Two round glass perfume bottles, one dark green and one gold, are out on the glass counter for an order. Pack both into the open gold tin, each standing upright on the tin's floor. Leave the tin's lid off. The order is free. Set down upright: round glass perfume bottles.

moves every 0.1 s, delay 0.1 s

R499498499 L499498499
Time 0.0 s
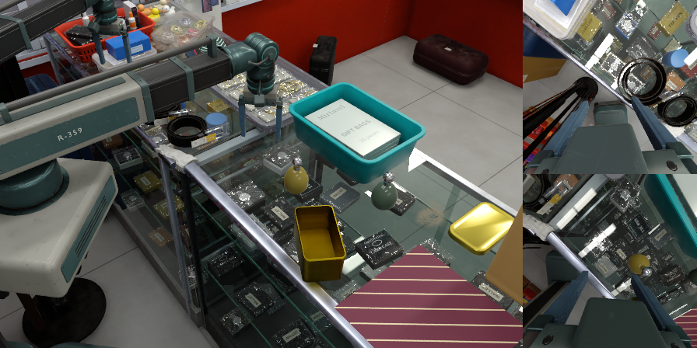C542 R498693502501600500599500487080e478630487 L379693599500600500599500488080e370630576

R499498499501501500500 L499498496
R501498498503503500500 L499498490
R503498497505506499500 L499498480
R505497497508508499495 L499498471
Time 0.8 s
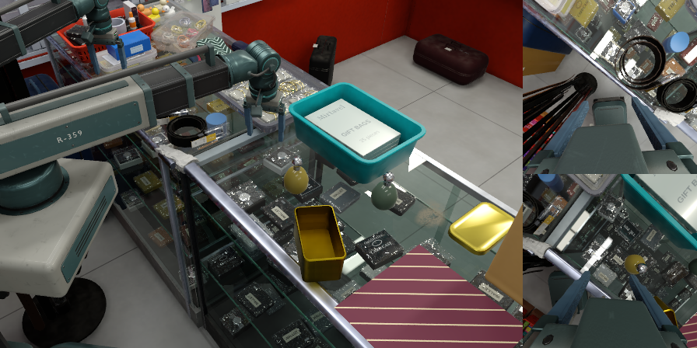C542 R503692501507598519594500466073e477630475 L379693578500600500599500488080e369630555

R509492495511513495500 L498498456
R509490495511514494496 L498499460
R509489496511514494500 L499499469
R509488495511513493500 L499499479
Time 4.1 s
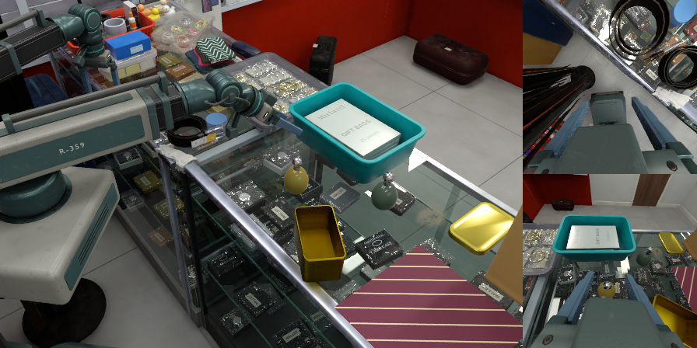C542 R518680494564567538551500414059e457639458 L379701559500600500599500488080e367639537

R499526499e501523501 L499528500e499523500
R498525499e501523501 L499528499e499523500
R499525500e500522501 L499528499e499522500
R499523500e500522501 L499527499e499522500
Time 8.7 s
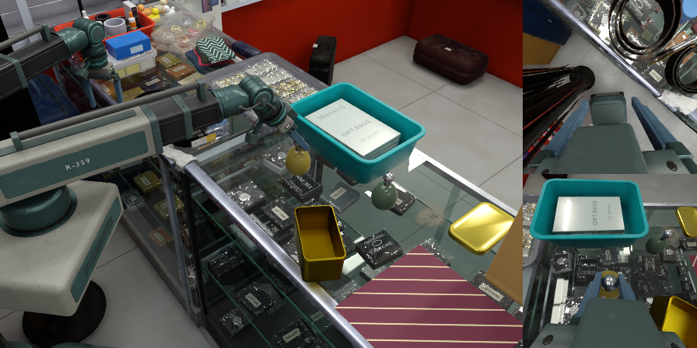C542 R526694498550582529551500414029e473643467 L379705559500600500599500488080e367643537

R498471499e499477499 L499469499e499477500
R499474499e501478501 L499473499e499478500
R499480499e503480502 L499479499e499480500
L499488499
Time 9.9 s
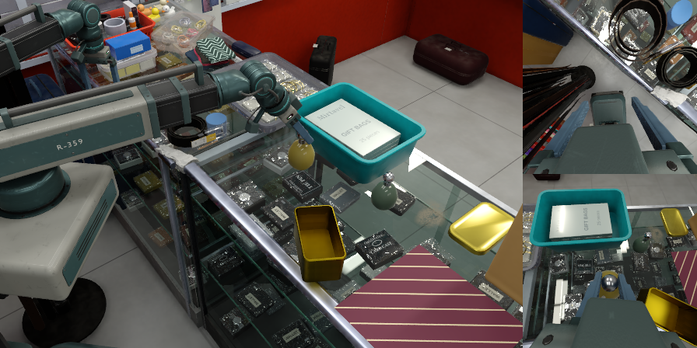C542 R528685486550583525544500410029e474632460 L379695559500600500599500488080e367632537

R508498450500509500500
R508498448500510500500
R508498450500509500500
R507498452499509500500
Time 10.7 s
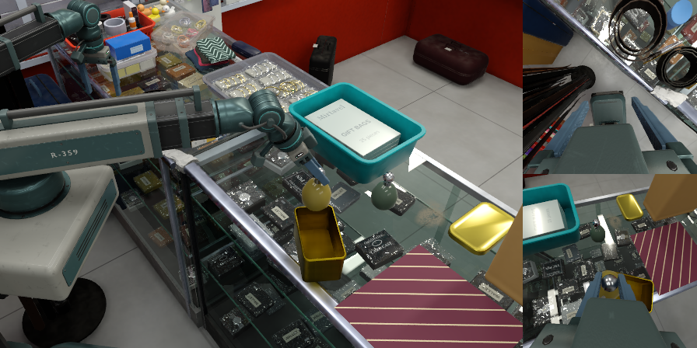C542 R535685450554583513523501403029e476632437 L379695559500600500599500488080e367632537

R500498492 L498499500
hold
hold
hold
hold
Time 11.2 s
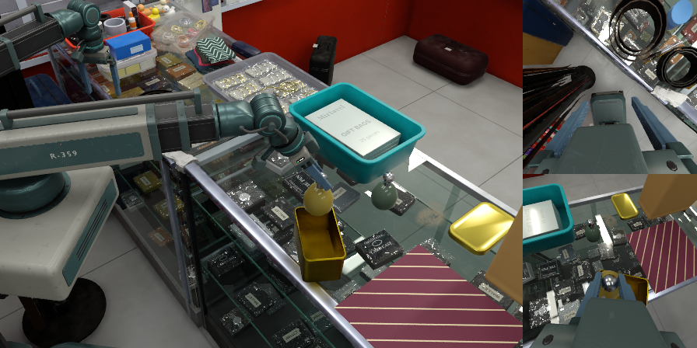C542 R535685449555583512521500402029e476632436 L379695559500600500599500488080e367632537

R498497499
R497497499
hold
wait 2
R499498497500501500500
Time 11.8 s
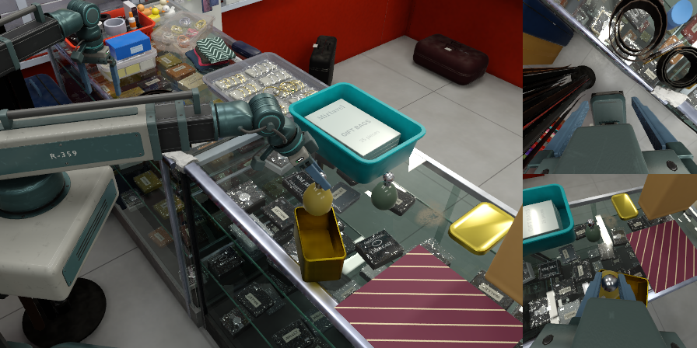C542 R535685448555583512521501402029e476632436 L379695559500600500599500488080e367632537

R499498495
R499498496
hold
hold
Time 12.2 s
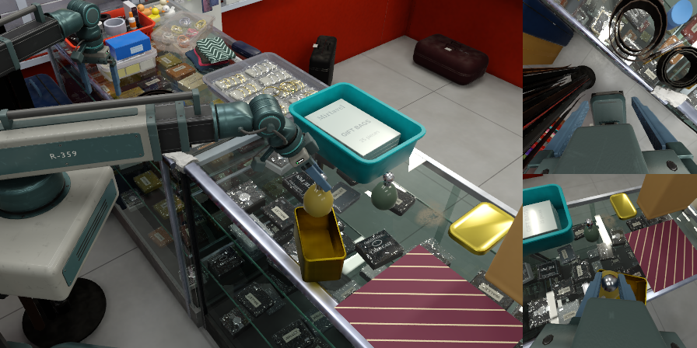C542 R535685447555583512521500402029e476632435 L379695559500600500599500488080e367632537

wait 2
R499499499 L499501499
R499505499e499507500 L499506499e499507500
R498512499e499514500 L499513499e499514500
R498520499e501519501 L499521500e499519500
R498525500e503523501 L499527500e499523500
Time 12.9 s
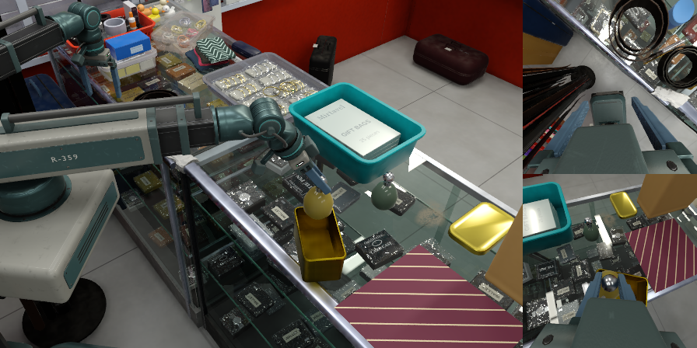C542 R535688447555583512521500402029e476638435 L379699559500600500599500488080e367638537

R499527500e503523501 L499528499e499523500
R499526499e502523501 L498528499e499523499
R498525499500500498500e501523500 L498528499e499523500
R498525499e500523500 L498528500e499523500
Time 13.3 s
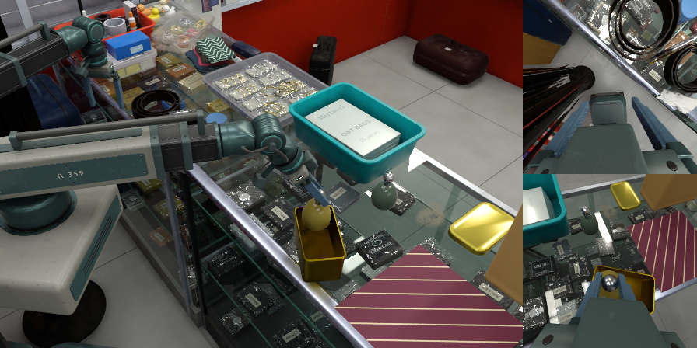C542 R535699447554584512521500402029e477648435 L379709559500600500599500488080e367648537

R498524500e500522500 L499527500e499522500
R499525499e501523500 L499528499e500523500
R499523499e500523500 L499527499e499523499
R499519499e497523499 L499522499e499523500
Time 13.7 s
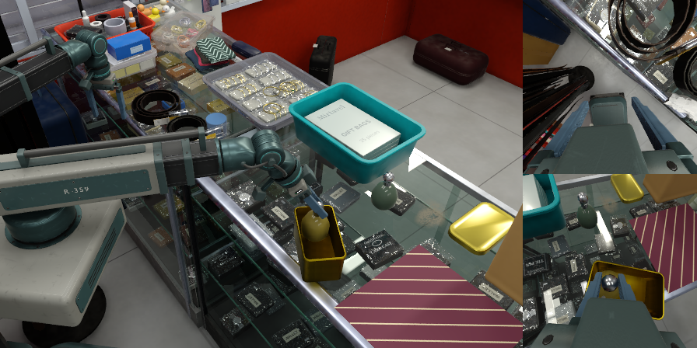C542 R535709447554584511521500402029e476658435 L379719559500600500599500488080e367658537

R498511500e497515499 L499514500e499515500
hold
L499498499
hold
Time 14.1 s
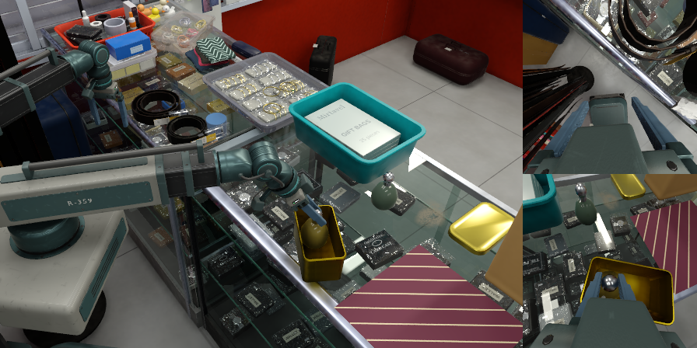C542 R534713447556582512521500402029e475661435 L379724559500600500599500488080e367661537

hold
hold
R499498499500500500500
hold
hold
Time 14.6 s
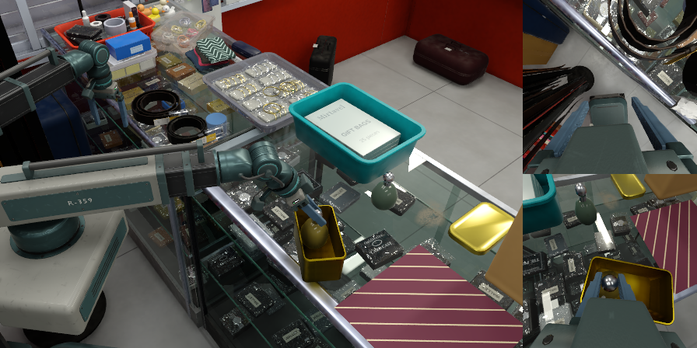C542 R534713447556582512521500402029e475662435 L379724559500600500599500488080e367662537

hold
R499498499500500500500
hold
hold
hold
R499498499500500500515
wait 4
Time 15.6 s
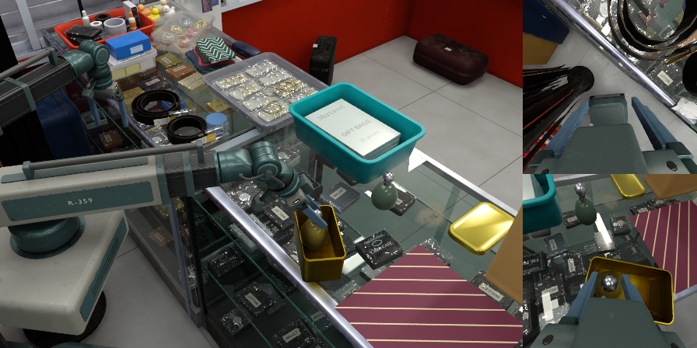C542 R535713447556582512521500402044e475662435 L379724559500600500599500488080e367662537

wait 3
R499496500500500498500
R500493501501500496500
R501487501502500491500
R503480501503499487500
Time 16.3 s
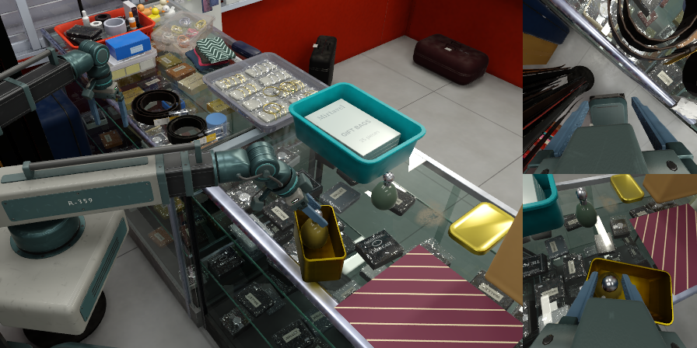C542 R535711448561578513521500402044e473661435 L379724559500600500599500488080e367661537

R507475505504499484500
R513473510504499484505
R526480519502498489500
R537490527501498495509
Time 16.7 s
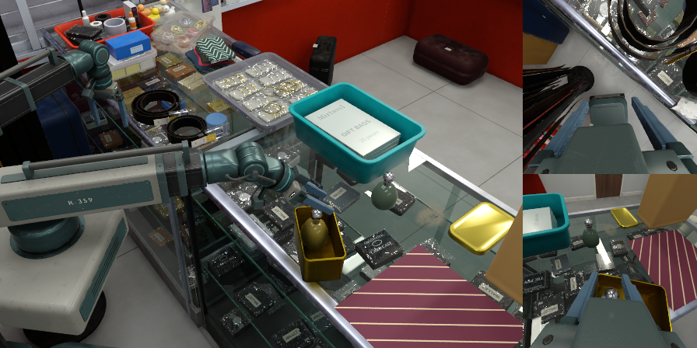C542 R541702452575564517523500403044e470661436 L379724559500600500599500488080e367661537

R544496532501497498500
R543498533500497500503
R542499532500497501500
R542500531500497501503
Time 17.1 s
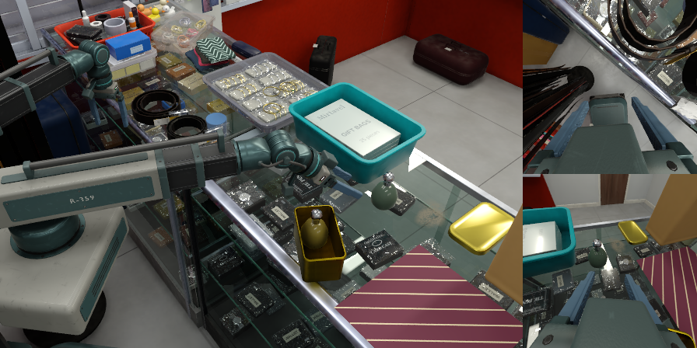C542 R560702466574564520526500404056e489661447 L379724559500600500599500488080e367661537

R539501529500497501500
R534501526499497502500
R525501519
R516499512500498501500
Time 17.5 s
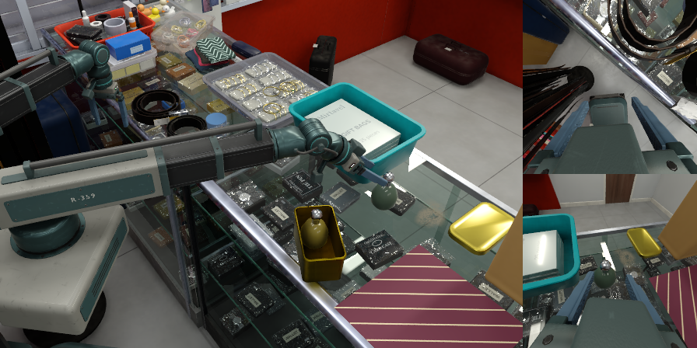C542 R575703477572566522530500405059e506661455 L379724559500600500599500488080e367661537

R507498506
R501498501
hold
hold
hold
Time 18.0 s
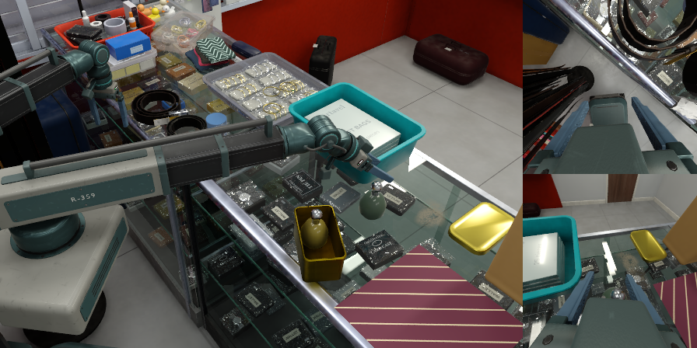C542 R577703478571566523531500405059e509661457 L379724559500600500599500488080e367661537

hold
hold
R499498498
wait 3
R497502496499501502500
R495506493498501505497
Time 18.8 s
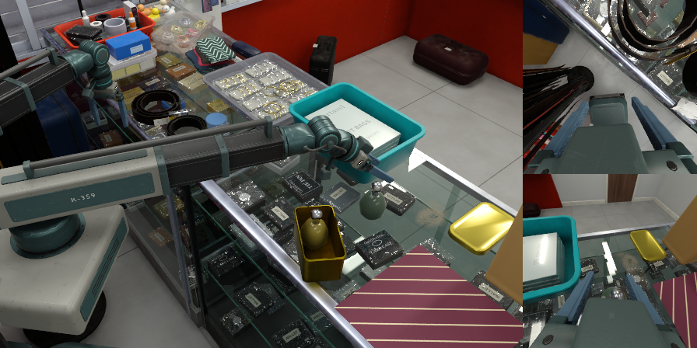C542 R577703478571566523531500405059e509661456 L379724559500600500599500488080e367661537

R493513489497501509500
R492517487496501512500
R495519488496502514500
R499517492496501514489
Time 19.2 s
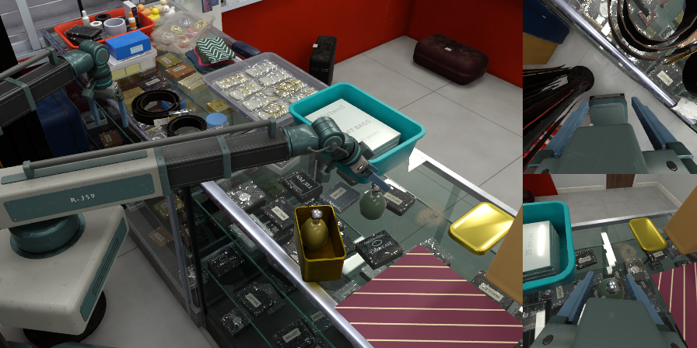C542 R575710474562576519529500404056e513661455 L379724559500600500599500488080e367661537

R502513496497501511500
R502507498498500507500
R501502499499500503500
hold
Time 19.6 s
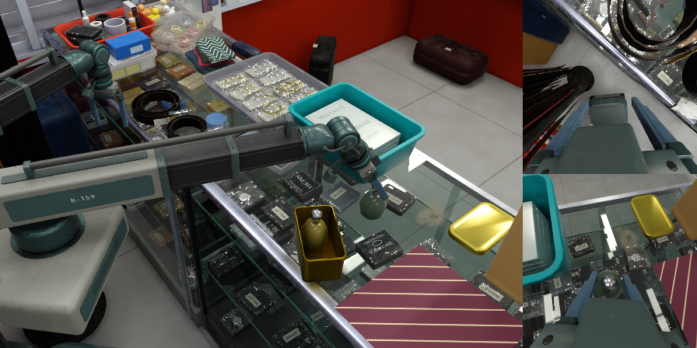C542 R576715472551585515529500404045e520661456 L379724559500600500599500488080e367661537

hold
R499498499500500500460
R499498499500500500460
R499498499500500500460
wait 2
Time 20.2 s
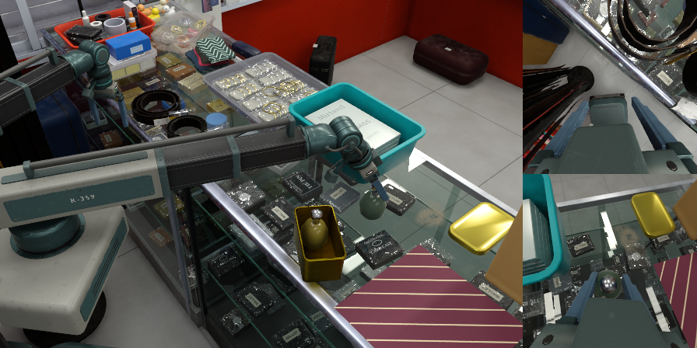C542 R576715472550585515528500404036e520661456 L379724559500600500599500488080e367661537

R499498500500500500464
hold
hold
hold
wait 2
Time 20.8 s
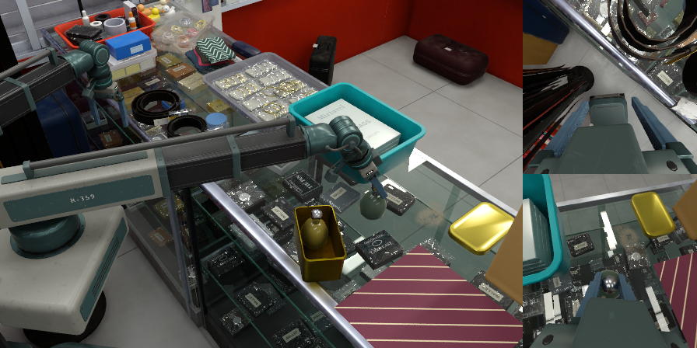C542 R576715472550585514528500404029e521661457 L379724559500600500599500488080e367661537

hold
R499496499 L499497500
R499491499e500494499 L499492500e499494500
R499484499e500486500 L499485499e499486500
R498477499e499481500 L499478499e499481499
R498471499e497477499 L499472499e500477500
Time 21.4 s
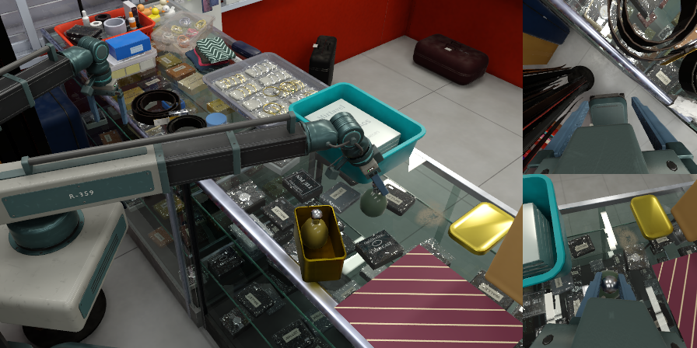C542 R576710472550585515528500404029e520656456 L379719559500600500599500488080e367656537

R498468499e495477499 L499469499e499477500
R499469499e497477499 L498469499e499477499
R499469499e498477499 L499469499e499477500
R499470499e499477500 L499469499e500477500
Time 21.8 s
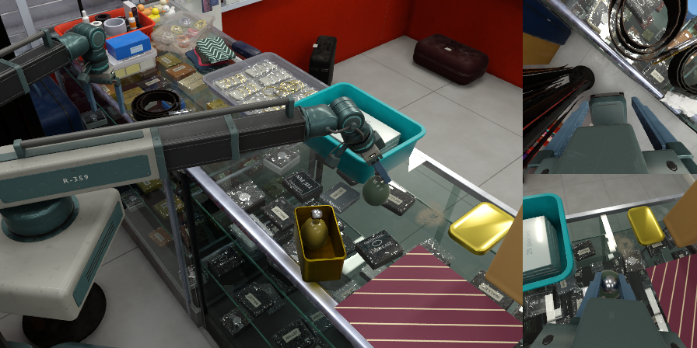C542 R576699472552584515528500404029e519646456 L379709559500600500599500488080e367646537

R499470499e499477500 L499469499e500477500
R499471499e500477500 L498470499e499477500
R498470499e499477500 L499469499e499477500
R498471499e499478500 L499469499e500478500
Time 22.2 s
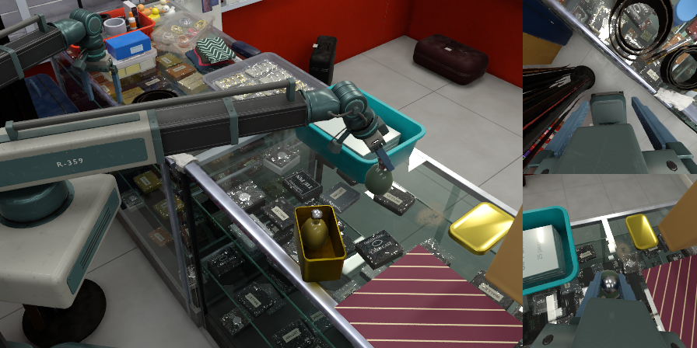C542 R576689472552584515528500404029e519636456 L379699559500600500599500488080e367636537

R498474499e502478501 L499472499e500478500
R499480499e505480501 L499478499e500480500
R499488499
hold
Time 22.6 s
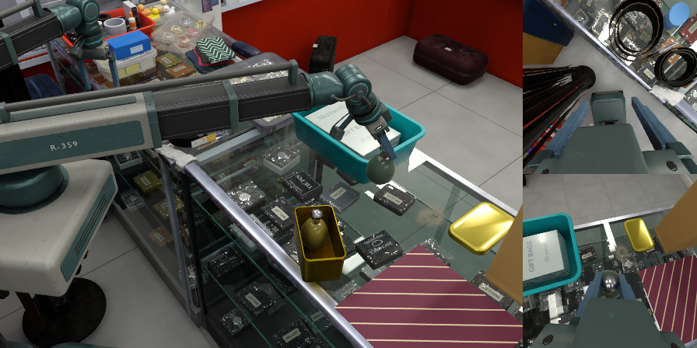C542 R576682472550585515528500404029e521628456 L379691559500600500599500488080e367628537

hold
hold
L498498499
hold
R496497496
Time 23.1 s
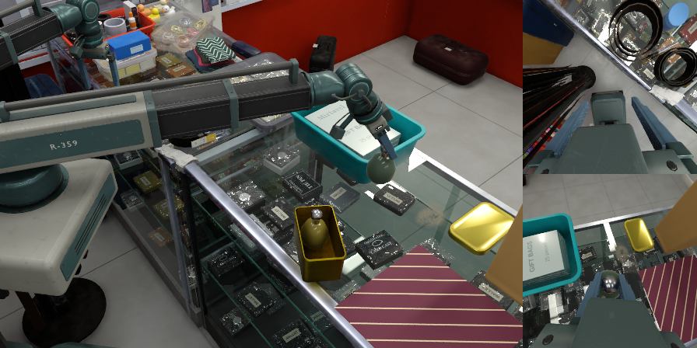C542 R576682472550585515528500404029e520628456 L379691559500600500599500488080e367628537

R492498492500501500500
R486498485500502500500
R481497479500503500500
R475497473500504500500
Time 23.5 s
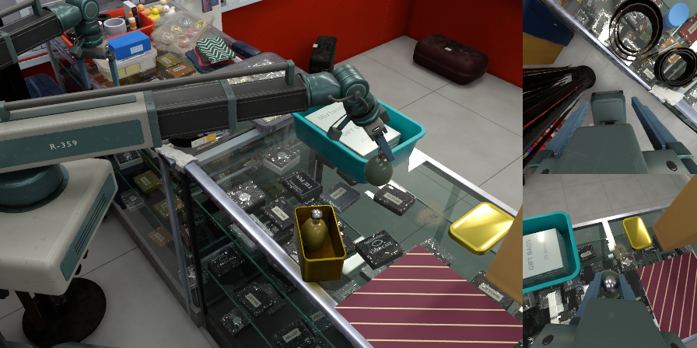C542 R573682468550585514526500404029e515628452 L379691559500600500599500488080e367628537

R471497468500504500500
R468498463500505500500
R466498461500505500500
R465498461500505500500
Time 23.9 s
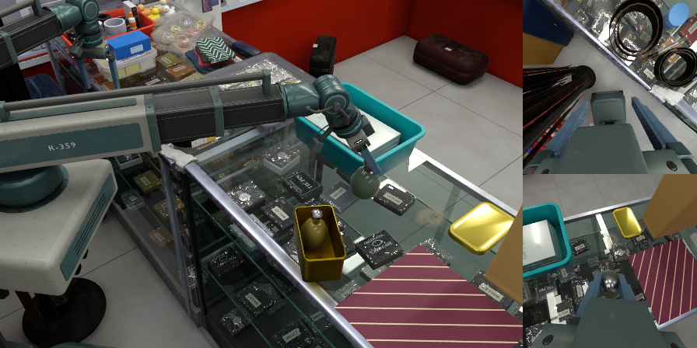C542 R561682455551585511520500402029e502628441 L379691559500600500599500488080e367628537

R465498462500505500500
R466498462500506500500
R468498464500505500500
R472498468500504500500
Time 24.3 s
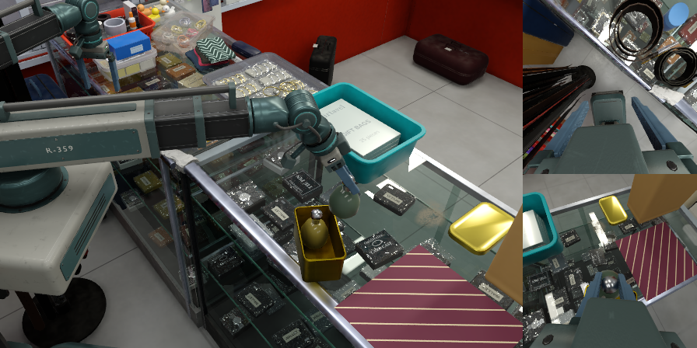C542 R546682439552585507512500401029e487628430 L379691559500600500599500488080e367628537

R477499473500504500500
R483499481 L499499500
R488499487499502500500
R492498493
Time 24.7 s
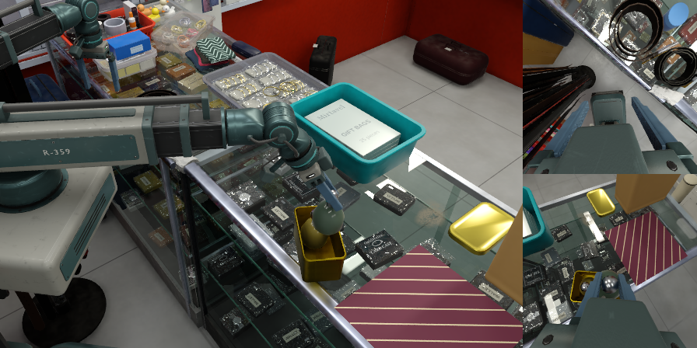C542 R538682429552585505508500400029e480628424 L379691559500600500599500488080e367628537

hold
hold
hold
hold
hold
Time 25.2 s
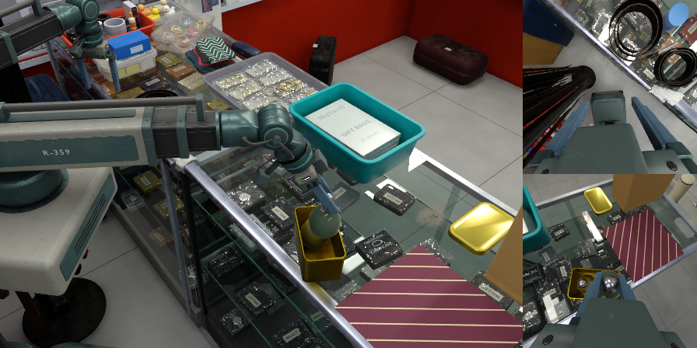C542 R537682428552585503507500400029e479628424 L379691559500600500599500488080e367628537

R498501499e500503499 L498502499e499503500
R498507499e500509499 L498508499e499509500
R499515500e500516499 L499515500e499516500
R499521500e502520500 L499522500e500520500
R499526500e504523500 L499527499e499523500
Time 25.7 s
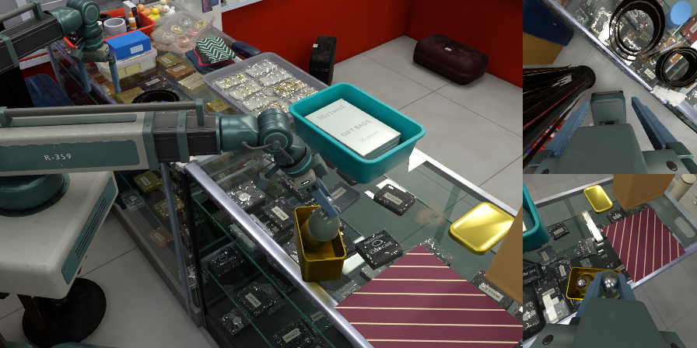C542 R537687428552585504507500400029e479634424 L379696559500600500599500488080e367634537

R498528499e504523499 L499529499e499523499
R498527499e503523499 L499529499e499523500
R498524499501500498500e501522499 L499527500e499522500
R499524500e500523499 L498527500e499523500
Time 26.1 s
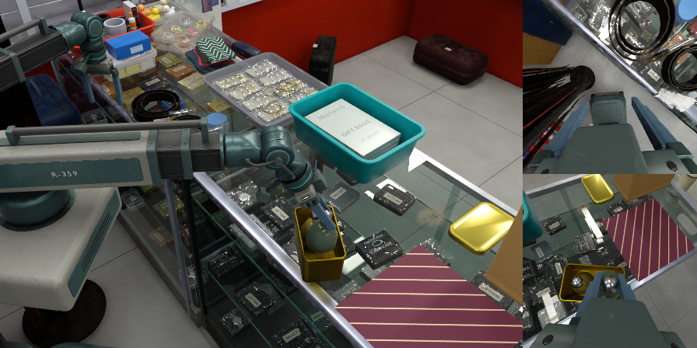C542 R537698428551586504507500400029e480644424 L379706559500600500599500488080e367644537

R499525500e501523500 L498529500e499523500
R499525500e501523501 L499528499e499523499
R498524499e500522500 L499527499e499522499
R498523499e499523500 L499526499e499523500
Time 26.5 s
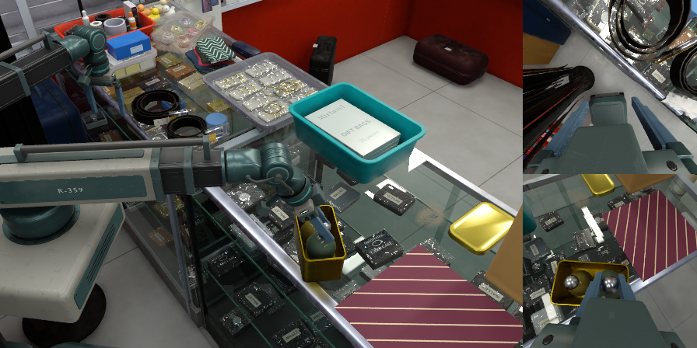C542 R537707428551586504507500400029e480655424 L379716559500600500599500488080e367655537

R498519499e497522500 L498522500e499522500
R499512499e497516500 L499515500e499516500
hold
R498500499 L499499499
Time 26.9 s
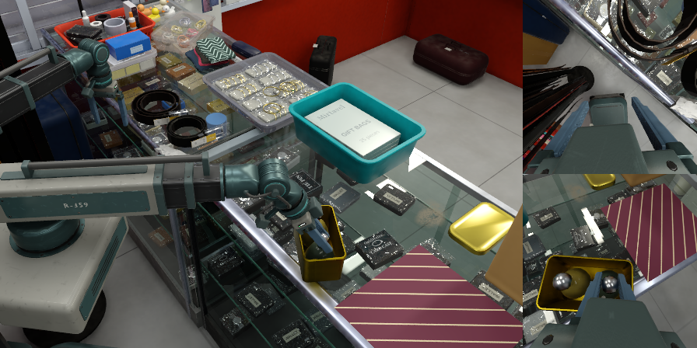C542 R537714428553585504507500400029e479661424 L379724559500600500599500488080e367661537

hold
hold
R499498499500500500500
hold
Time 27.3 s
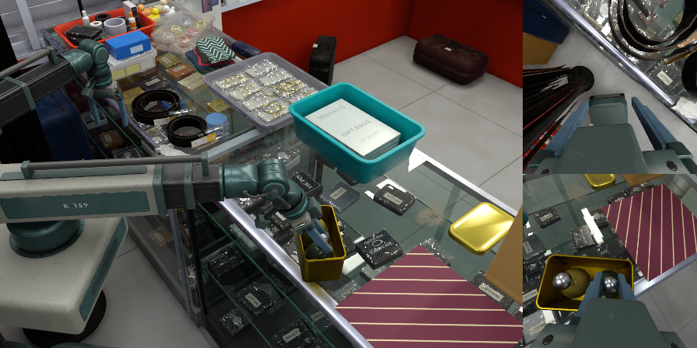C542 R536714428553585504507500400029e478661424 L379724559500600500599500488080e367661537

hold
hold
hold
R499498499500500500500
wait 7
R499498500500500500515
hold
hold
hold
hold
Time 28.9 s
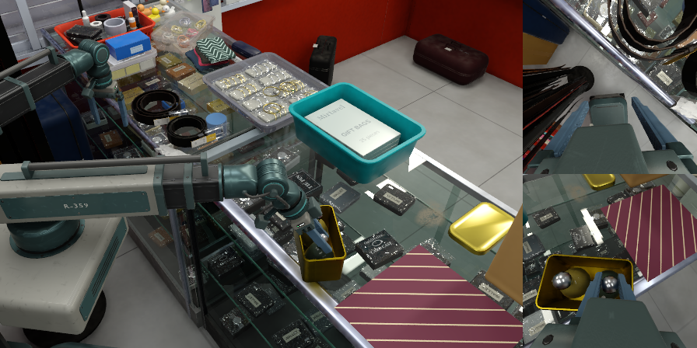C542 R536714428553585504507500400041e478661424 L379724559500600500599500488080e367661537

R499498499
hold
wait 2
R499496500 L499497499
R499491500e500492500 L499491499e499492500
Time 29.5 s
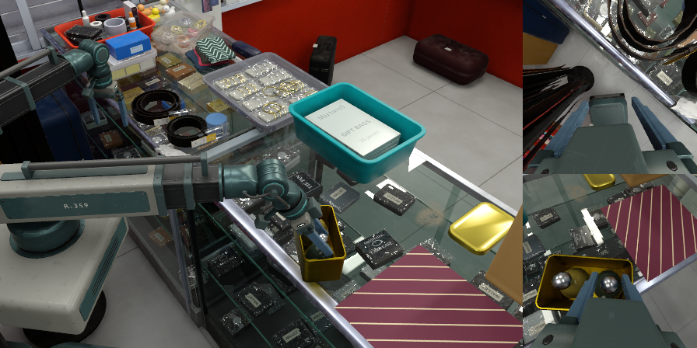C542 R536714428553585504507500400044e478661424 L379724559500600500599500488080e367661537

R499483499e500484500 L499483500e499484500
R498475499e498479500 L499476500e499479500
R498470499e496477500 L499470499e499477500
R499469500e496477500 L499469499e499477499
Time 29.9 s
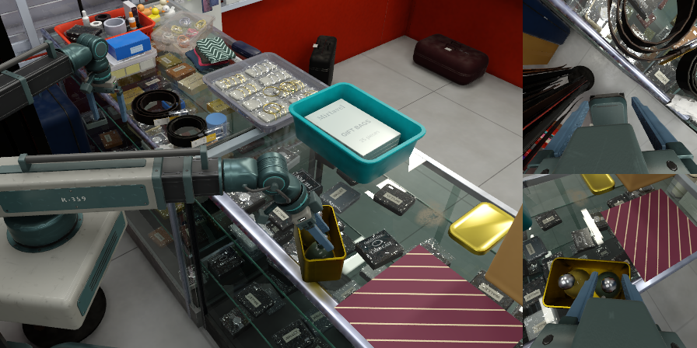C542 R536707428553584504507500400044e478653424 L379717559500600500599500488080e367653537

R499471500e498477500 L499470499e499477500
R499471500e498478500 L499469500e499478500
R499472499e499477500 L499470500e499477500
R499471499e499477500 L498470500e499477500
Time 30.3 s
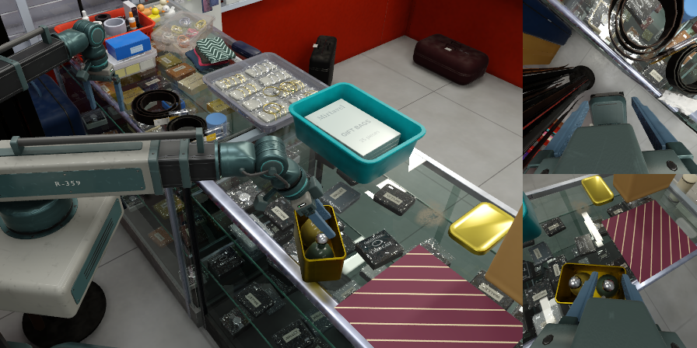C542 R536697428555584504507500400044e477643424 L379707559500600500599500488080e367643537

R498473499e499478500 L498471499e499478500
R498476500e502477500 L499475499e499477499
R499484500e503483500 L499482499e499483500
hold
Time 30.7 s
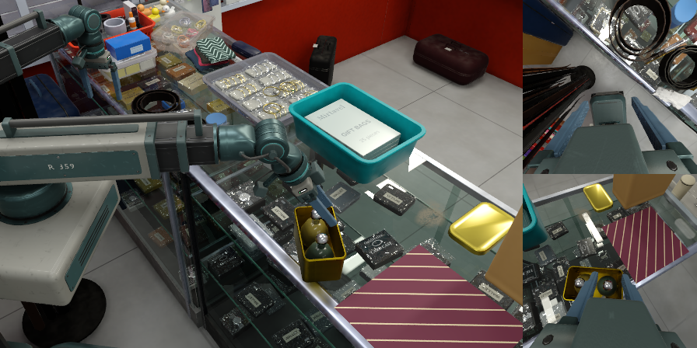C542 R536687428553585504507500400044e478633424 L379697559500600500599500488080e367633537

hold
L499500500
hold
hold
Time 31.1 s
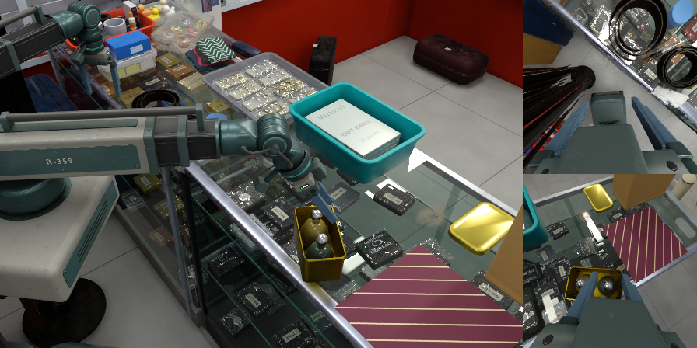C542 R537687428553585504507500400044e478633424 L379696559500600500599500488080e367633537

hold
hold
hold
hold
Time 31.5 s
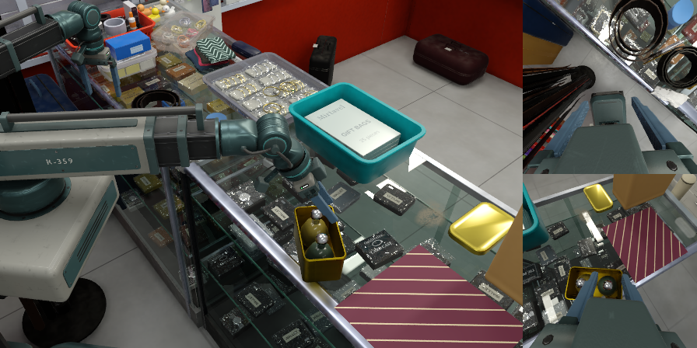C542 R536687428553585504507500400044e478633424 L379696559500600500599500488080e367633537

hold
hold
hold
hold
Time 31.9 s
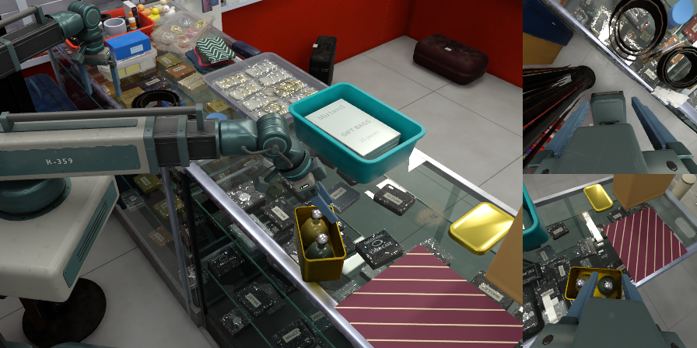C542 R536687428553585504507500400044e478633424 L379696559500600500599500488080e367633537

done
